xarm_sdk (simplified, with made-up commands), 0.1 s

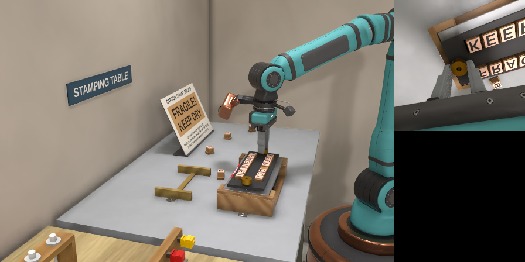R 525 186 91, 0 0 -100, 43 90 0, 27. Camera 715 1428 527, 1 -96 -29, -100 -1 -1
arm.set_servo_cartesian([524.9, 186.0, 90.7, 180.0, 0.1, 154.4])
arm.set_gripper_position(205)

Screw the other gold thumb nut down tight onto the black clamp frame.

arm.set_servo_cartesian([525.4, 185.9, 90.6, 180.0, 0.1, 148.7])
arm.set_gripper_position(156)
